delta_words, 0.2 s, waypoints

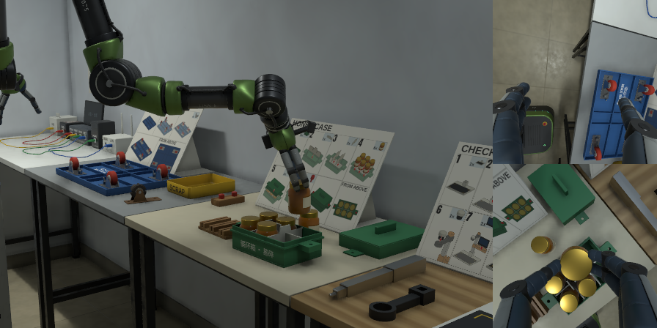R 123 331 1476, 35 94 2, 7 -1 -100, 37, tips 0 -27 144, 12 27 146, -12 28 147. L -822 258 2262, 2 97 24, 76 -17 63, 126, tips 0 75 145, 12 -74 147, -12 -74 147. Base. Camera 507, 0 19 98, 100 0 0

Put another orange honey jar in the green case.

R right 8 down 21 near 35 cw 1 close 14t500530487i500475491m500473491 L down 1 away 1 B500500500
